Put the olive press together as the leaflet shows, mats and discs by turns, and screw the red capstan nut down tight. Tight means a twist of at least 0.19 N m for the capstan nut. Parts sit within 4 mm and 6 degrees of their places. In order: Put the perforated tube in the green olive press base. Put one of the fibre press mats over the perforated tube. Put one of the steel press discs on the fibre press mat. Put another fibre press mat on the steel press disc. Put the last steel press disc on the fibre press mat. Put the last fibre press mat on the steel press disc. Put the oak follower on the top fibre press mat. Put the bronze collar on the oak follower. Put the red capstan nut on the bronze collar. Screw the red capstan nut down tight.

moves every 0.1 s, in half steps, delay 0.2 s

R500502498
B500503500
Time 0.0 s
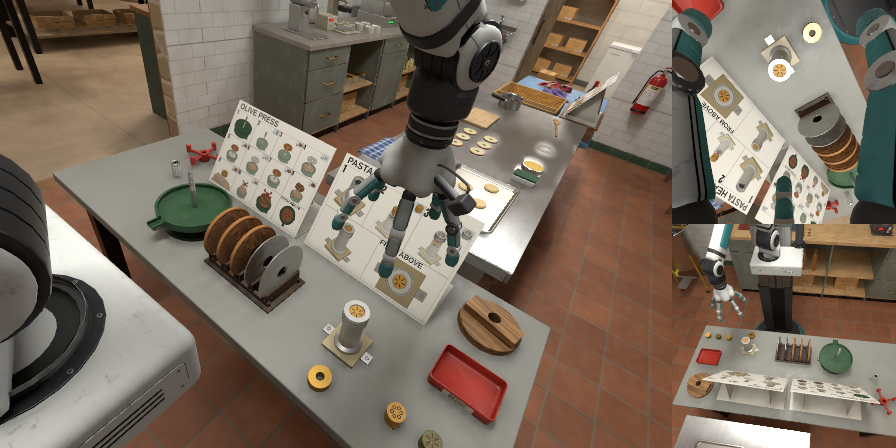C540 R535584349500600500418500558158t500410647i585472647m553573647r447573647l415472647e465465302

B500509500
B501518500
R496500502 B501528500
B502537500
B502545500
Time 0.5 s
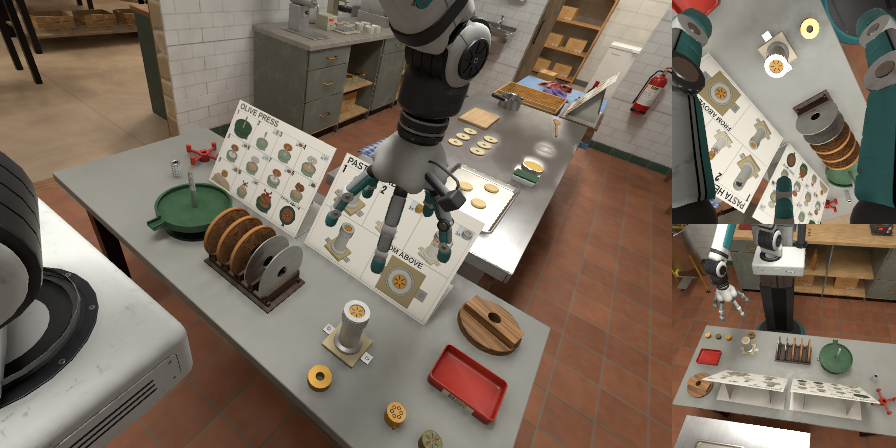C540 R530584353500600500418500558158t500410647i585472647m553573647r447573647l415472647e459465306

B502551500
B502557500
B502561500
B502564500
B503565501
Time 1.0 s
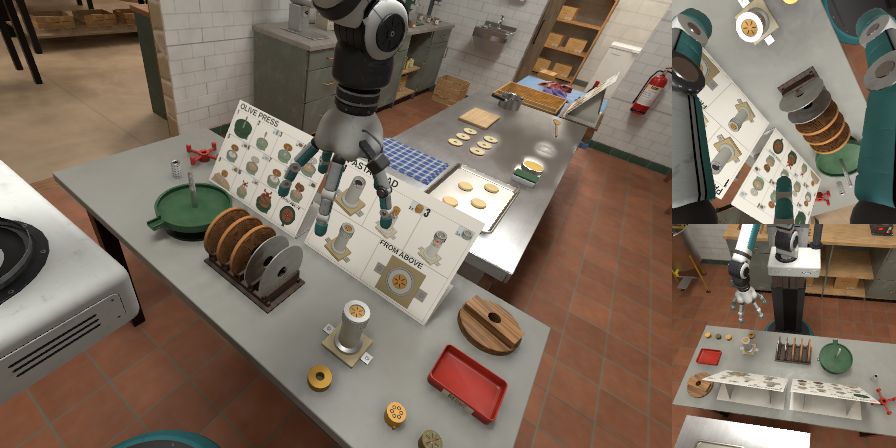C540 R507584370500600500418500558158t500410647i585472647m553573647r447573647l415472647e437465323

B503565501
B503563500
B502561500
B502557500
B502552500
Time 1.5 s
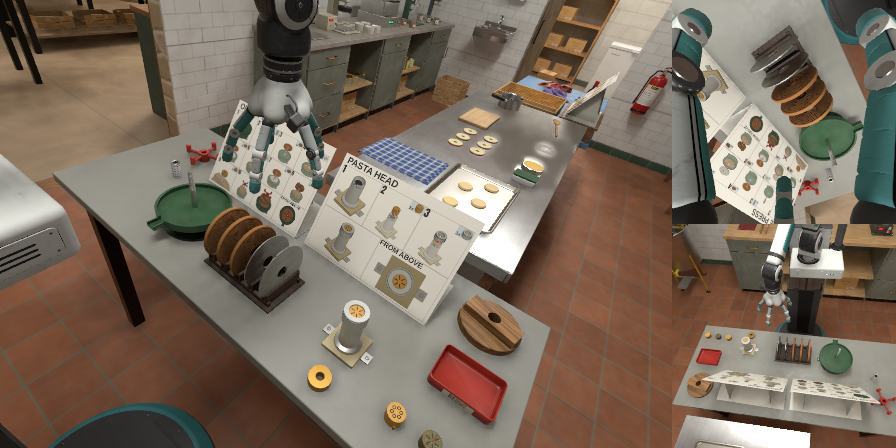C540 R482584390500600500418500557158t500410647i585472647m553573647r447573647l415472647e415465340

B502545500
B501537500
B501528500
B501519500
B501510500
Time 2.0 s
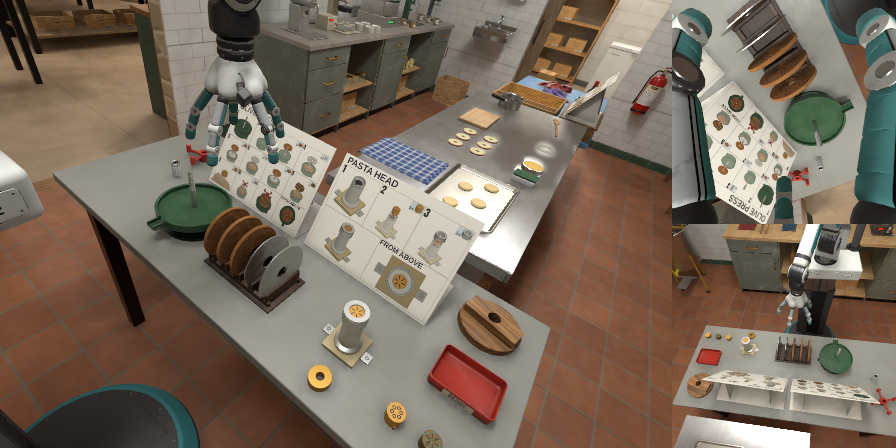C540 R463584404500600500418500557158t500410647i585472647m553573647r447573647l415472647e394465356

hold
hold
hold
hold
R498502502
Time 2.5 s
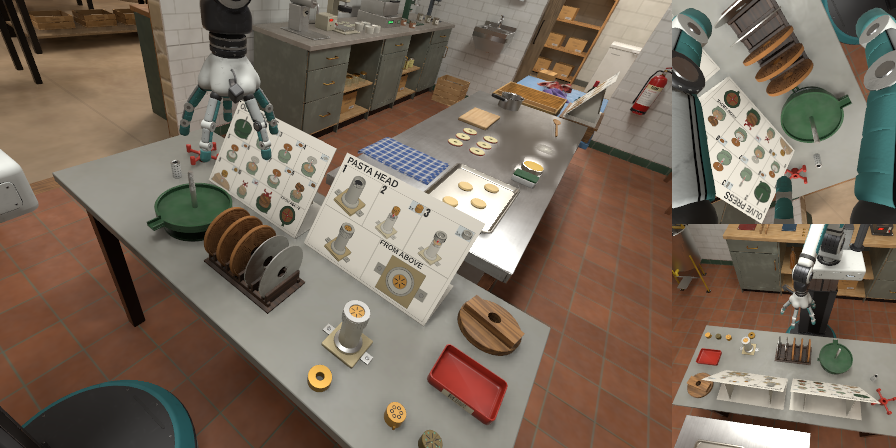C540 R460584406500600500418500557158t500410647i585472647m553573647r447573647l415472647e390465359

R493508509500502500500t500504500i496501500m498497500r502497500l504501500
R484516521500506500500t500507500i493502500m496494500r504494500l507502500
R468528542500510500500t500510500i491503500m494492500r506492500l509503500
R453540560500516500500t500510500i491503500m494492500r506492500l509503500
R441552577500520500500t500508500i491503500m494492500r506492500l509503500
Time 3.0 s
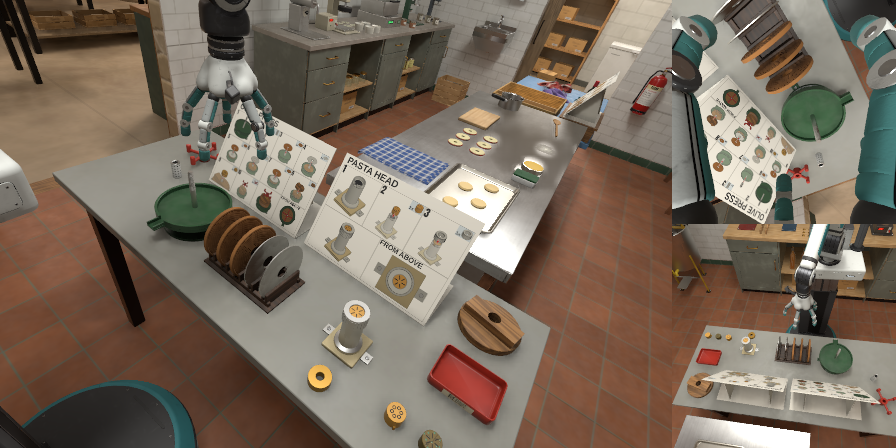C540 R457587411500600500421500561148t500418647i578474647m548566647r452566647l422474647e391465362

R434558589502522500500t500506500i490503500m494492500r506492500l510503500
R432562593502522500500t500505500i490504500m494491500r506491500l510504500
R432562593502522500500t500506500i490504500m494491500r506491500l510504500
R432562593502522500500t500507500i490503500m494491500r506491500l510503500
R432562593502524500500t500507500i489503500m493491500r507491500l511503500
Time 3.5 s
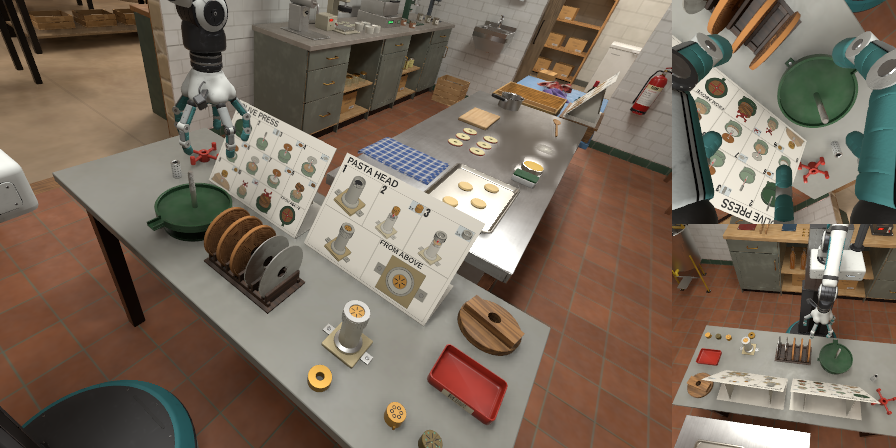C540 R440602435500600499434501575119t500429647i563480647m539553647r461553647l437480647e393471376

R432562591502524500500t500508500i489503500m493491500r507491500l511503500
R434562593502522500500t500508500i489504500m493491500r507491500l511504500
R434562593502522500500t500509500i489504500m493491500r507491500l511504500
R434564593502522500500t500508500i489504500m493491500r507491500l511504500
R434564591502524500500t500509500i490503500m494491500r506491500l510503500
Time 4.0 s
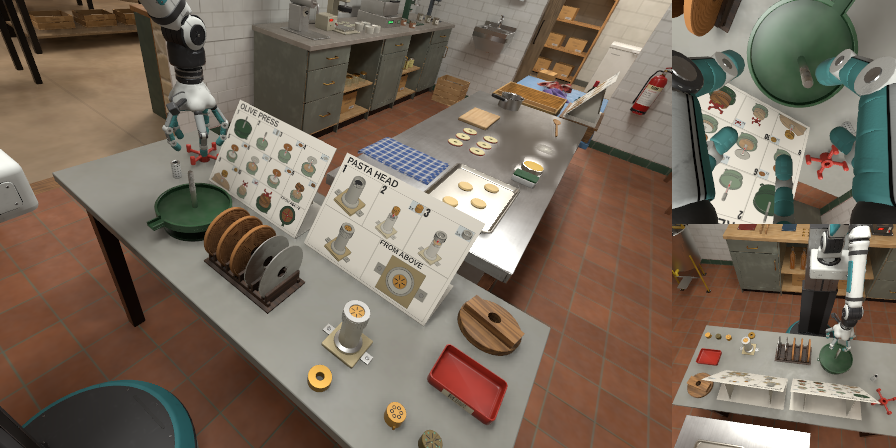C540 R422618460500600499452501588088t500442647i547485647m529540647r471540647l453485647e392482397

R434564591502524500500t500510500i495502500m497495500r503495500l505502500
R434564591502522500500t500511500i496501500m498497500r502497500l504501500
R434564591504522500500
R434566591504524500500t500506500
R434568589502524502500t500503499i497501499m498497499r502497499l503501499
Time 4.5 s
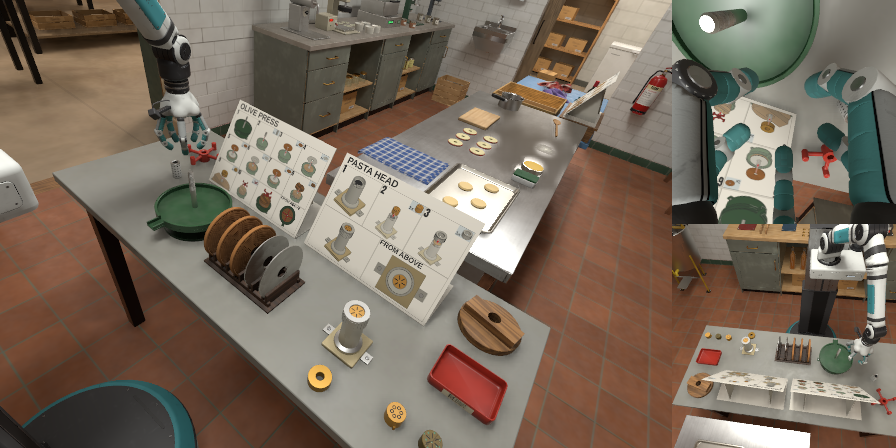C540 R406634482501600499469501595066t500456647i538488647m523532647r477532647l462488647e387496412

R436570589502522502500t500503500i500500499m500499500r501499500l500500499
R439570585502522500500t500502500
R446568576502520500500i501500500l499500500
R455560562502518500500
R472542542504512500500
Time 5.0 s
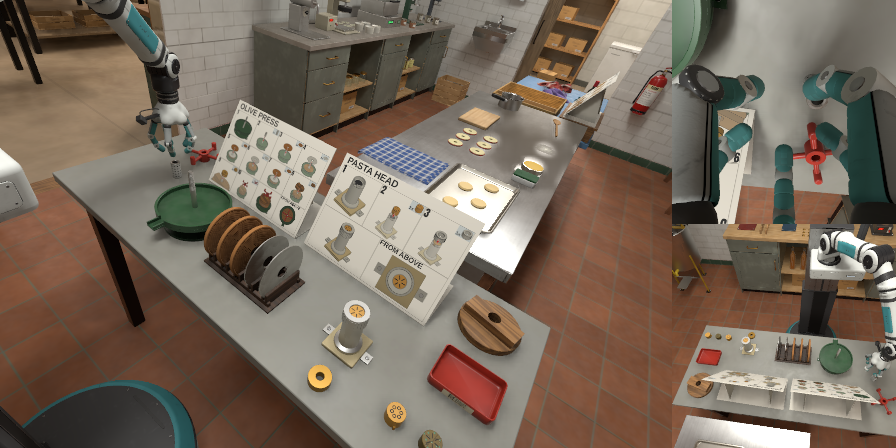C540 R389652506500600499490501600060t500461647i536488646m523530647r478531647l464488646e379522427

R484526523504508500500
R495510508
hold
hold
hold
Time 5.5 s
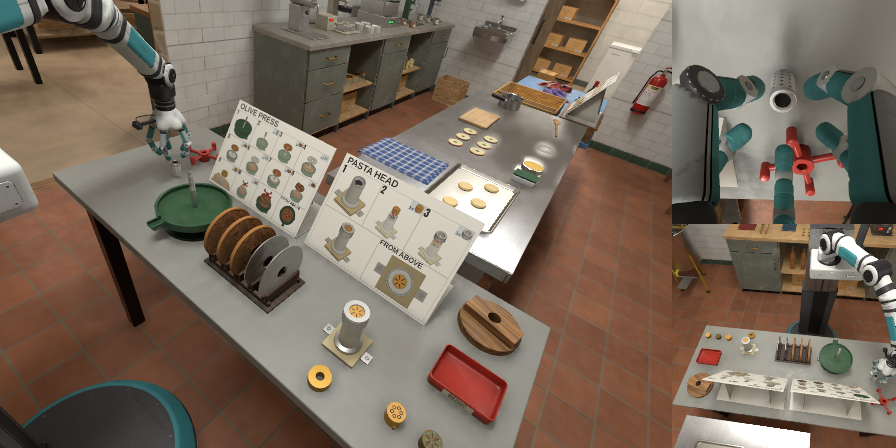C540 R383661514500600500499500600060t500462647i537488646m523531647r478531647l463488646e375538432

hold
hold
R502500496
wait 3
R500506498t500504500i497501501m497497500r503496500l503501501
R502516498t500506500i496501501m496496500r503495500l504501501
R502532498i495501500m496495500r504495500l505501500
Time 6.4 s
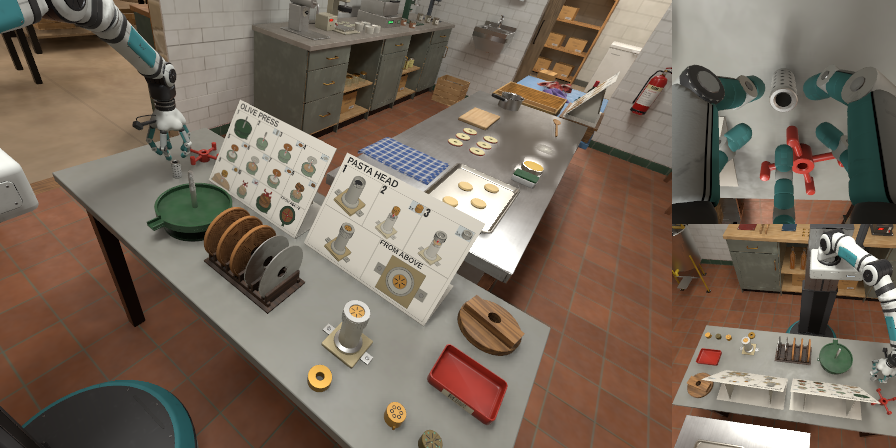C540 R383661514500600500499500600060t500462647i537488646m523531647r478531647l463488646e375538432

R502540498t500506500i494502500m496495500r504495500l506502500
R500544496t500505500i494502500m497495500r504495500l506502500
R500540498t500505500i494502500m496495500r504495500l506502500
R500532498t500505500i494502500m496495500r504495500l506502500
R500522498t500505500i494502500m496495500r504495500l506502500
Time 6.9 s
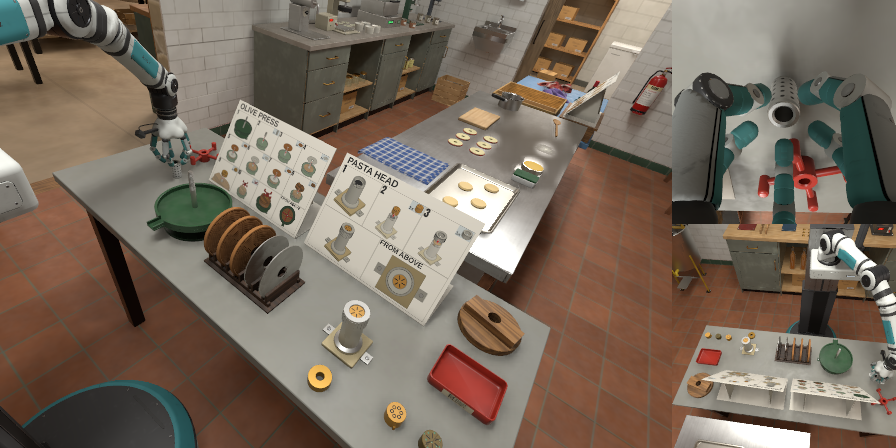C540 R383669514500600500499500600043t500470647i530490647m518524647r483524647l470490647e375546432

R500512496t500505500i494502500m496495500r504495500l506502500
Rt500505499i494502499m496495499r504495499l506502499
Rt500505500i494502499m496495499r501498499l506502499
Rt500501500i497501499m499499499l501501499
Rt500506497i491503496m494492495r506491495l509503496
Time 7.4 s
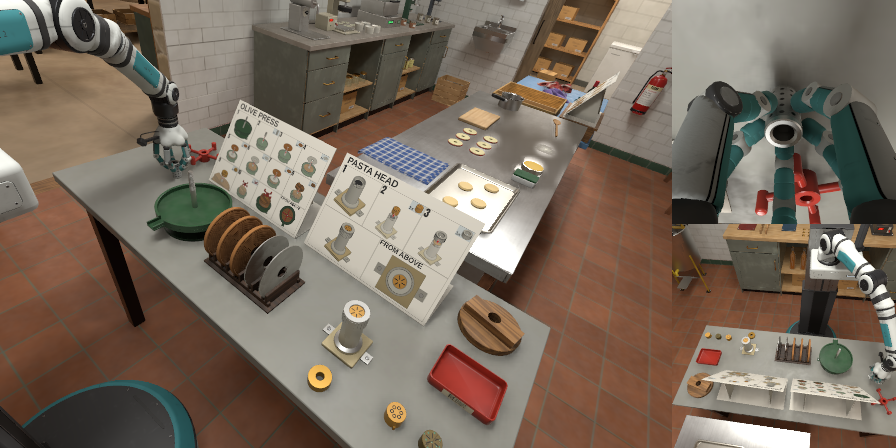C540 R383674514500600500499500600027t500478647i521493647m512517647r488517648l479493647e375551432

Rt500511493i484505490m489485489r512483489l517505490
Rt500516491i478507486m486480485r515479485l523507486
Rm487481487r514480486
Rt500515492
Rl521508487
R500496498i480508488
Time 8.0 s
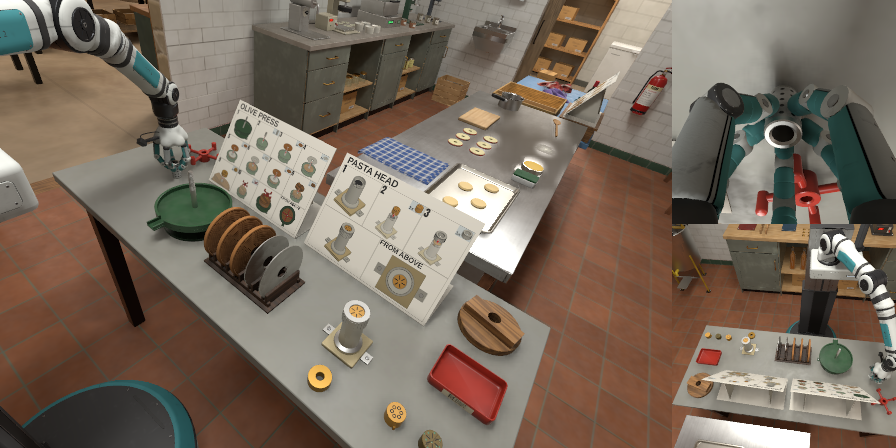C540 R383674514500600500499500600023t500480646i519493646m511516646r489516647l481493646e375551432

R500486498
R500472496500502500500
R504448494500510500500
R507430487500520500500
R514428477500536500500
R521436466500550500500
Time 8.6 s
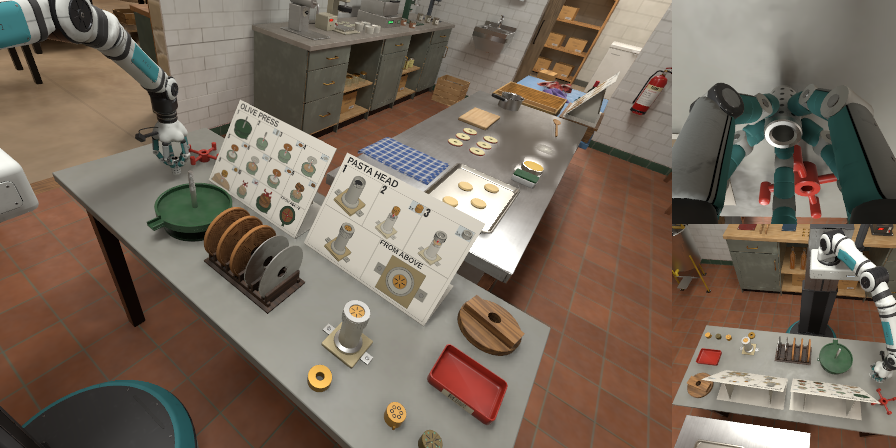C540 R383669514500600500502500600023t500480646i519493646m511516646r489516647l481493646e376545432

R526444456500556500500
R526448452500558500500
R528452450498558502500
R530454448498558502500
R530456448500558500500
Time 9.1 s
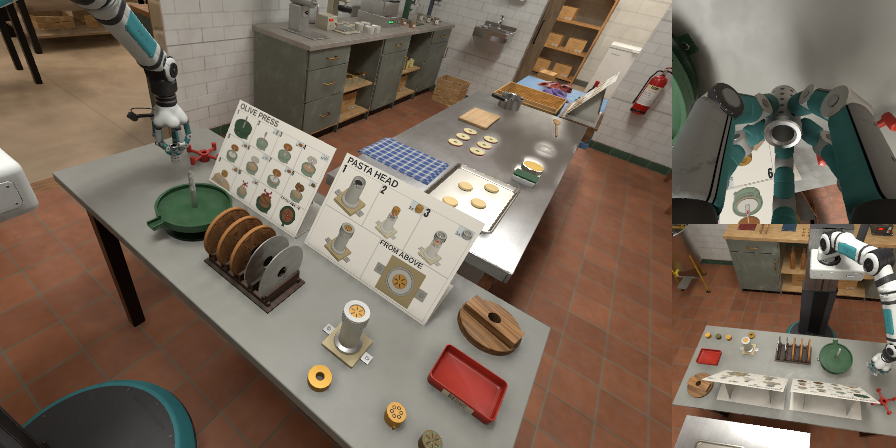C540 R388652505500600501544499590023t500480646i519493646m511516646r489516647l481493646e378523428

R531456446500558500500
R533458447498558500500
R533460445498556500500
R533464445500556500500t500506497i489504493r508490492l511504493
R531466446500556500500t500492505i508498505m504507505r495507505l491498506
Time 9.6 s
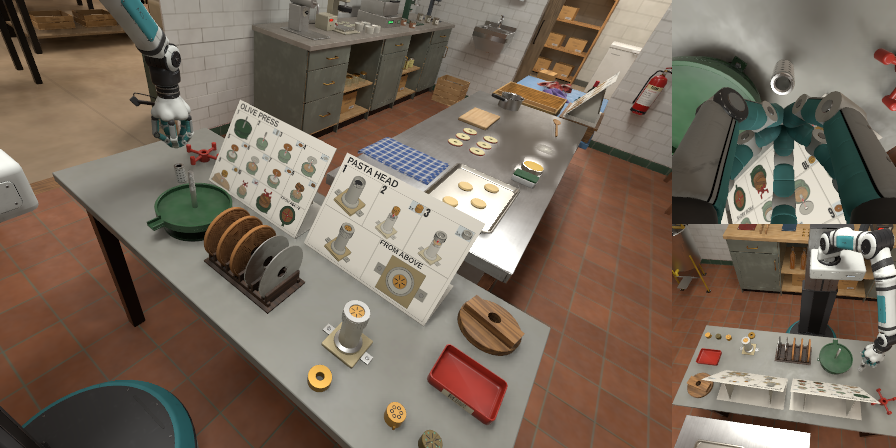C540 R397641492500600500584500554003t500489642i509496641m506507642r495506641l491496641e382506420

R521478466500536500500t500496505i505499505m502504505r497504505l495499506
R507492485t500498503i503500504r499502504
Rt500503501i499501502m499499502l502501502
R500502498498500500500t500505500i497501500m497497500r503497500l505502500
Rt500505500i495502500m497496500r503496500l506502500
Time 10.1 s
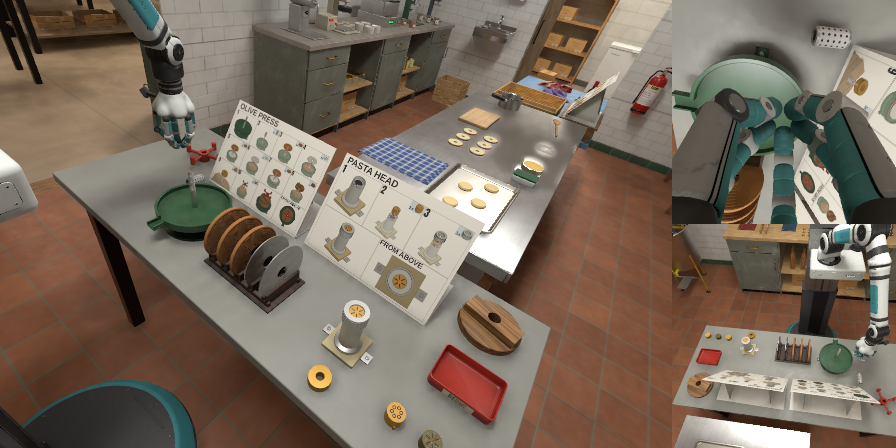C540 R403634482500600501598500520013t500484646i514495646m508511646r492511646l485495647e385497413

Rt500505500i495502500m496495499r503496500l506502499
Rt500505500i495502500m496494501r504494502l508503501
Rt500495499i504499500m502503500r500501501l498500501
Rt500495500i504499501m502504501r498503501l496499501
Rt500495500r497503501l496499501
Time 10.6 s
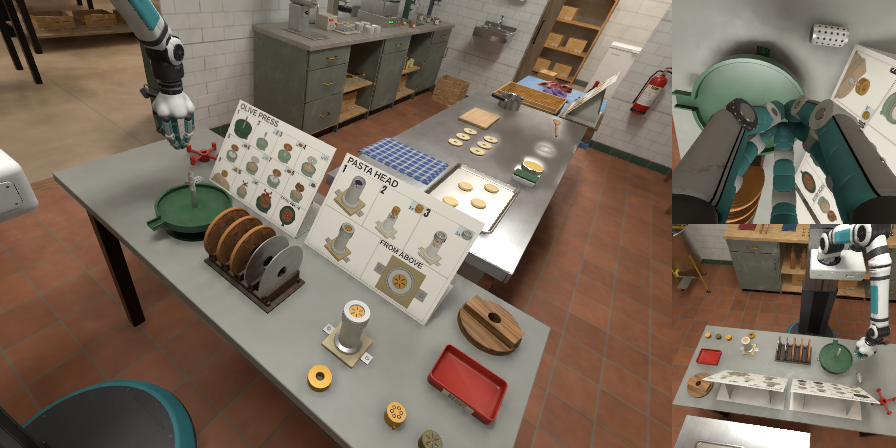C540 R403634482500600500598500520006t500489648i511496648m507509649r494508650l489496650e385497414

Rt500494499i504499500m502504500r497503500l496499500
Rt500494499i504499500m503503500r497503500l496499500
Rt500494499i504498500m503503500r498504500l496499500
Rt500494499i504498500m503503500r498504500l496499500
Rt500494499i504499500m502504500r498504500l496499500
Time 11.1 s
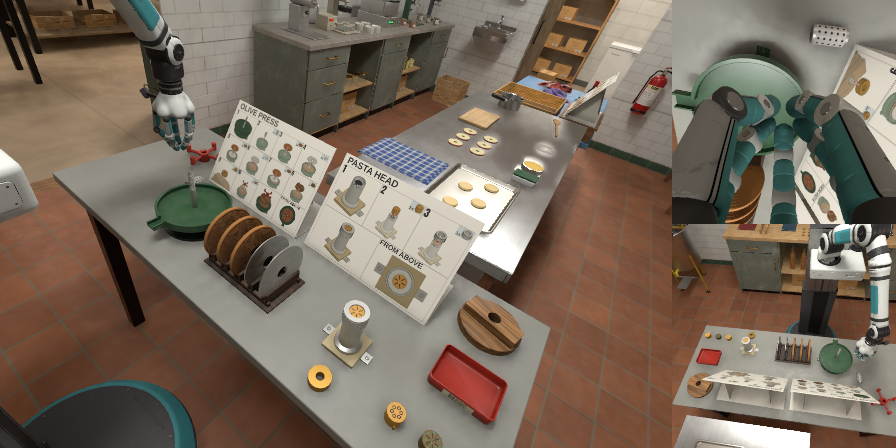C540 R403634482500600500598500520018t500480647i516495648m510514649r491512650l485495650e385497414

Rt500493499i504499500m502504500r497503500l496499500
Rt500491500i504499500m502504500r497503500l496499500
Rt500490501i504499500m503503500r497503500l496499500
Rt500490501i504499500m503503500r498503500l496499500
Rt500493501i504499500m503503500r498504500l496498500
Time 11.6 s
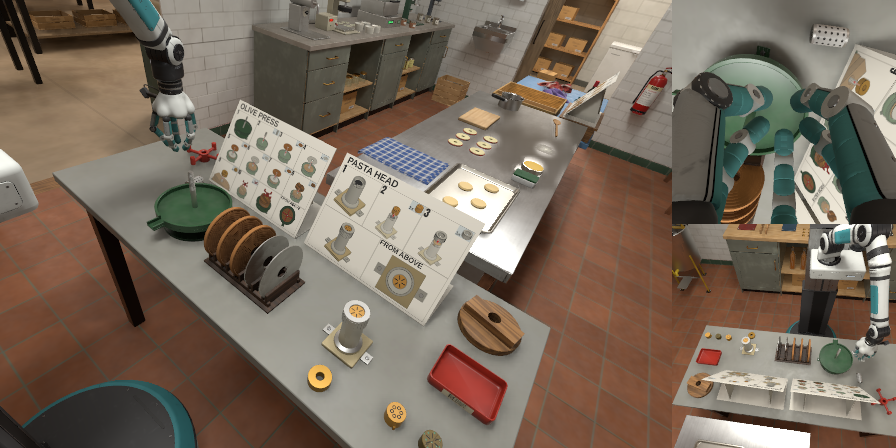C540 R403634482500600500598500520034t500470645i522493648m513519649r488517650l479493650e385497414

Ri504498500m502503500r498504500l496498500
Ri504498499m502504499r498503499l496498499
Ri504499500m502504500r497503500l496499500
Ri504499499m502503499r497503499l496499499
Ri504499499m503503499r497503499l496499499
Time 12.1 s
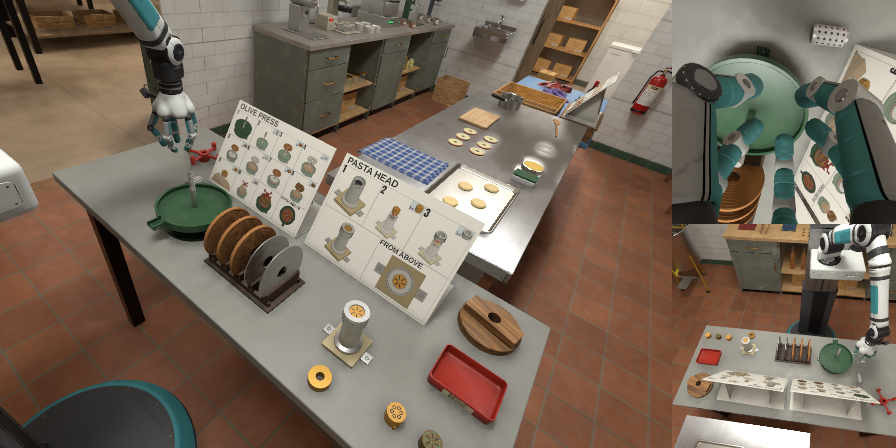C540 R403634482500600500598500520048t500459647i528491648m517523649r485522650l473491650e385497414

Ri504499499m503503499r498503499l496499499
Ri504498499m502503499r498504499l496499499
Ri505498500m502503499r498504499l496499499
R500506502500506500500r498503499l496499499
R499514510500514500500r497503499l496499499
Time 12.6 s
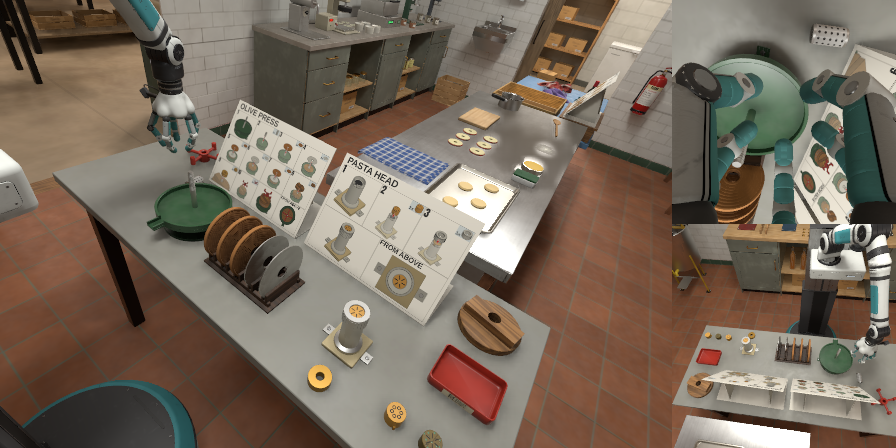C540 R403634482500600500598500520056t500459647i533489647m520528647r481526649l468490648e385497414

R500530522500528500500r497503499l496499499
R501544536502542500500r498503499l496498499
R502560548502556500500r497504500l495498500
R501568556502566500500r497505500l494498500
R499574556500570500500r497505500l494498500
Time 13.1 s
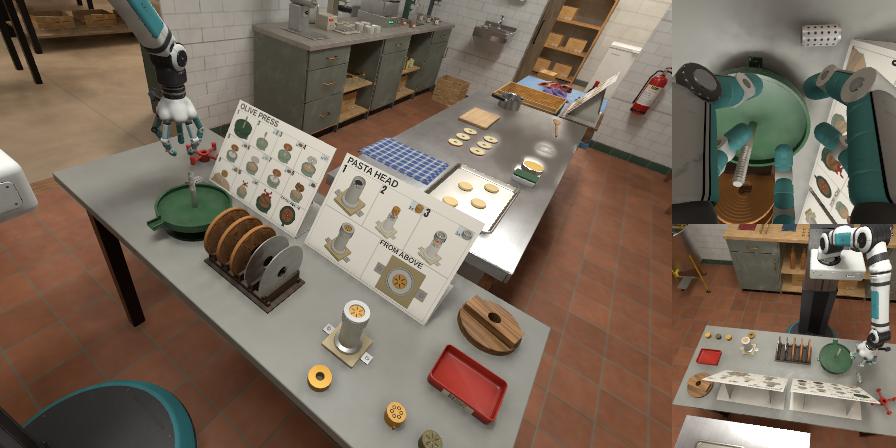C540 R403640487500600500600500500061t500459647i537488647m522530647r478530647l462488647e386504418

R500576552502570500500r497505500l494498500
R500574544502564500500r496505500
R501568536502558500500
R502554524502544498500
R501536512502530498500
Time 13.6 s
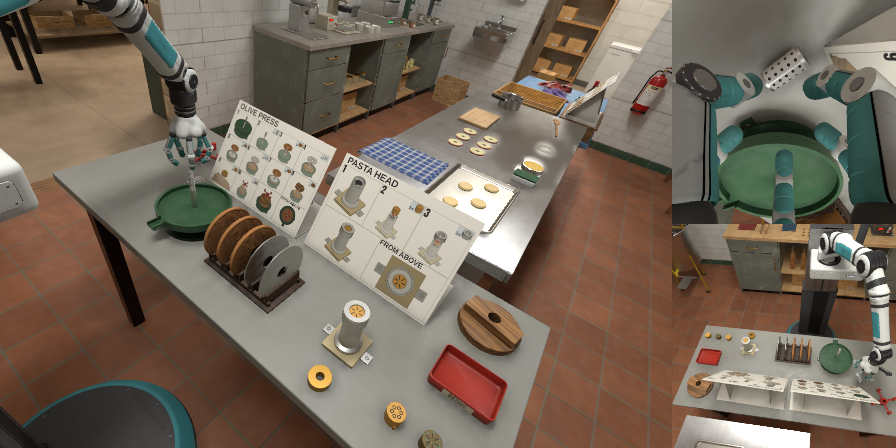C540 R403661502500600499579500438067t500459647i537488647m522530647r472538647l454485647e386532429

R500518504502516500500
hold
hold
hold
R502508496
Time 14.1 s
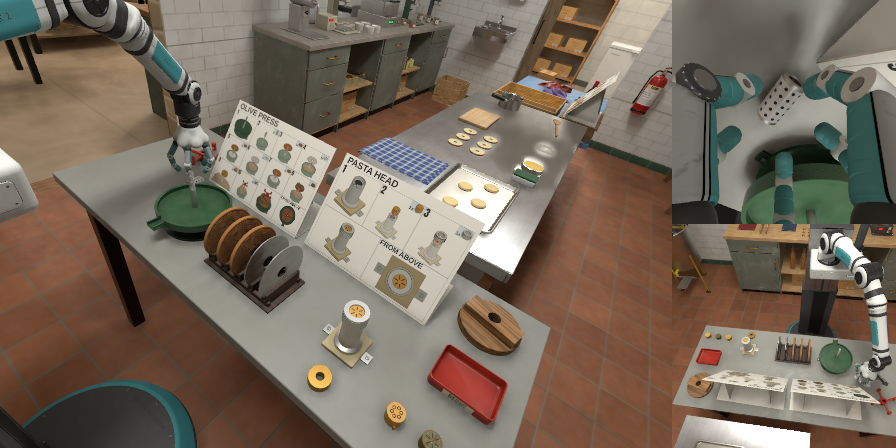C540 R403668505500600500565500424068t500459647i537488647m522530647r471539647l453485647e386538430

R502520496
R502534498
R500542500502498500500
R500544496
R500538496
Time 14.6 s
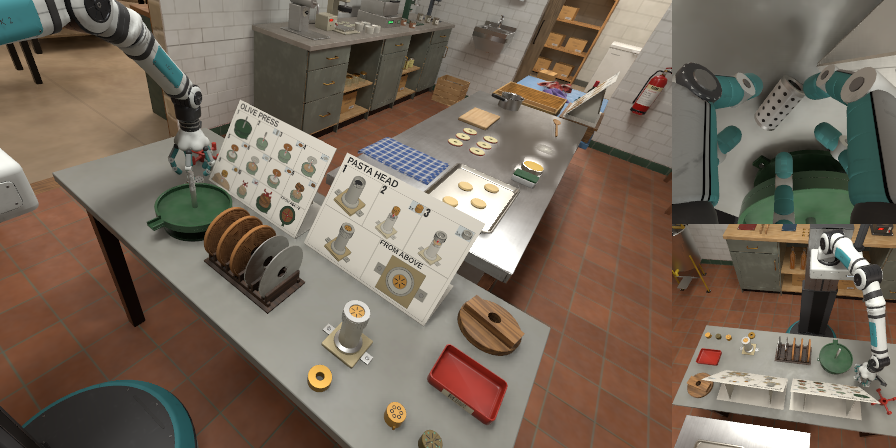C540 R403671505500600500565500424068t500459647i537488647m522530647r471539647l453485647e387542430

R500530498
R500522498
R500512498
hold
hold
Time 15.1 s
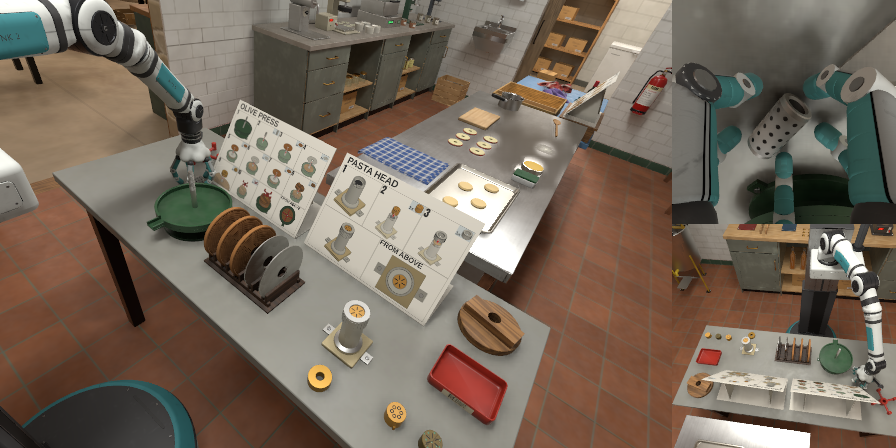C540 R403681505500600500566500425068t500459647i537488647m522530647r471539647l453485647e387551430

Rt500508501m498497501
Rt500506502
Rt500507501m498497501
Rt500507501m498497501
Rt500507501m497497501
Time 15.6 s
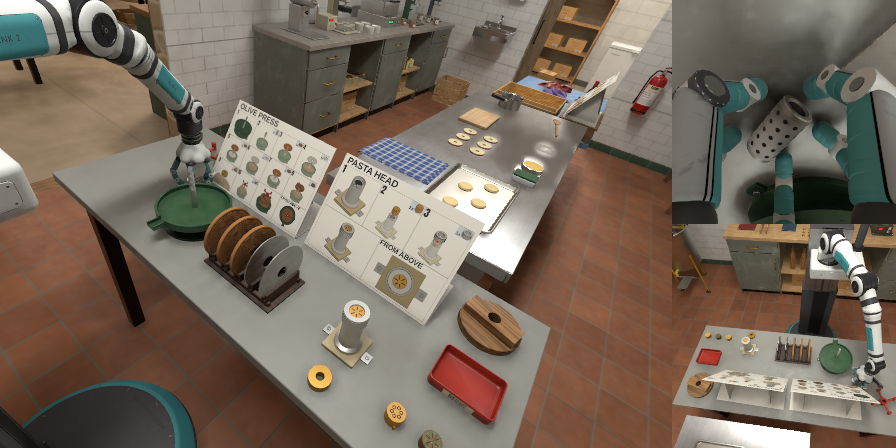C540 R403681505500600501566501425063t500465648i537488647m520528648r471539647l453485647e387551430

Rt500507500m497496500
Rt500507500m496495499
Rt500508499m496494498
Rt500509498m496494498
Rt500510497m496495498
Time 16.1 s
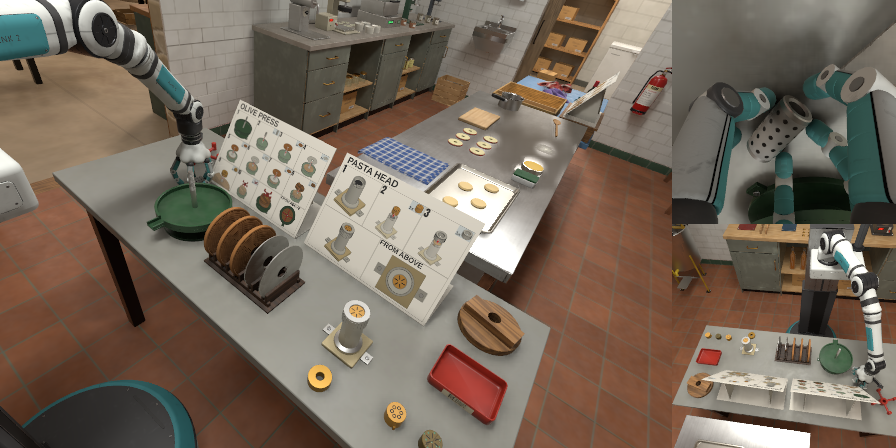C540 R403681505500600501566501425049t500477649i537488647m515521648r471539647l453485647e387551430

Rt500509498m496495499
Rm497494498
Rt500508499
Rt500510497
hold
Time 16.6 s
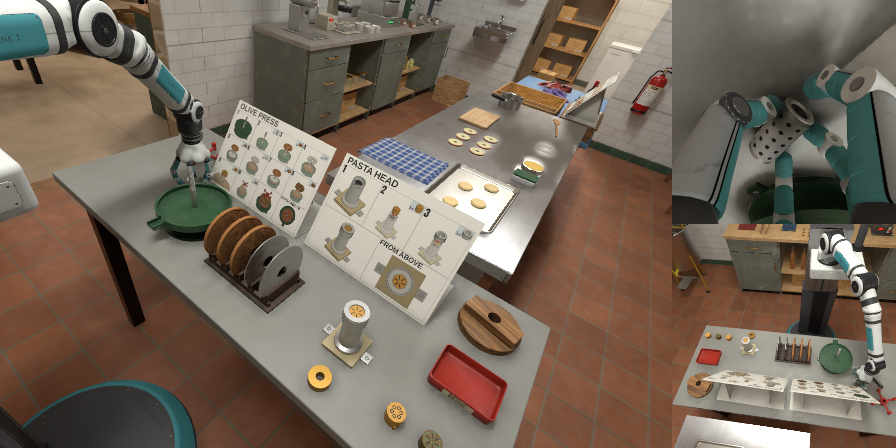C540 R403681505500600501566501425045t500483649i537488647m514521648r471539647l453485647e387551430

hold
hold
hold
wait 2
R500490496
R500478496
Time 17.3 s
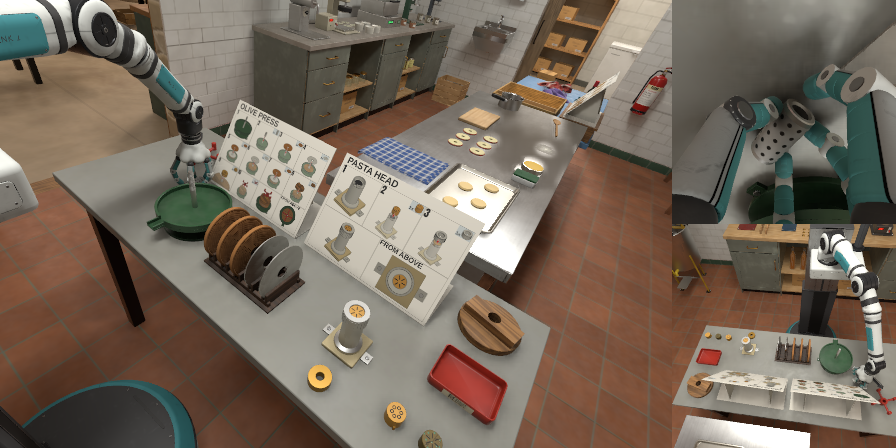C540 R403681505500600501566501425044t500485649i537488647m514522648r471539647l453485647e387551430

R502464500
R500458500
R500452498
R500448496
R503432492498498500500
